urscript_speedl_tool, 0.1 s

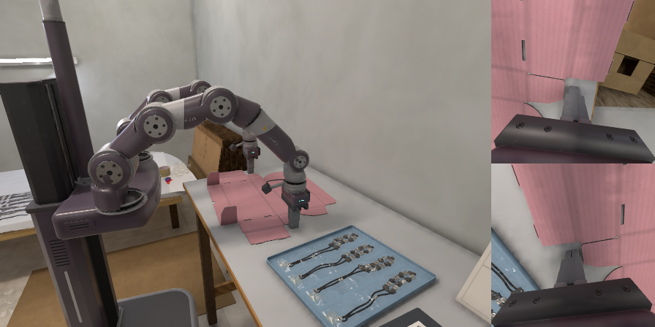R 137 491 773, 0 100 0, -26 0 96, 0. L 7 491 1250, -1 100 0, -26 0 97, 0. Base. Camera 503, -1 34 94, 100 3 0

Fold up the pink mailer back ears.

speedl(in_tool([0.004, 0.030, 0.001, 0.00, 0.00, 0.00]), a=5) # right
rq_move(241) # right
speedl(in_tool([0.000, -0.029, 0.000, 0.00, 0.00, 0.00]), a=5) # left
rq_move(255) # left
set_base([0.000, 0.000, 0.00])
